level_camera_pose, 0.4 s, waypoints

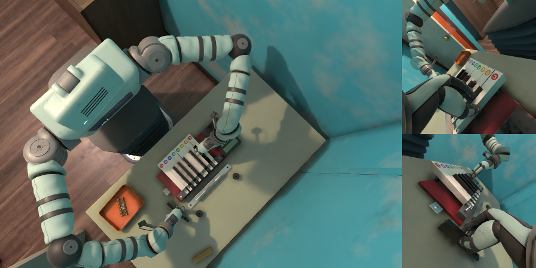R -84 1171 -172, 4 100 4, 72 -5 70, 6, tips 12 29 104, 20 46 106, 5 48 105. L 23 1146 86, -6 100 -8, 75 10 65, 13, tips 13 -26 105, 20 -52 105, 6 -53 106. Base. Camera 1208, 1 99 13, 100 -1 0
R479793207504600504572495570006t500500500i500500500m500500500 L506786271494600492575510565013t500500500i500500500m500500500 B500500500

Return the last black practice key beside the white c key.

R482778213504600504572495570000t502518493i498491496m499493497 L513778271496600493560508580015i500499500m500499499
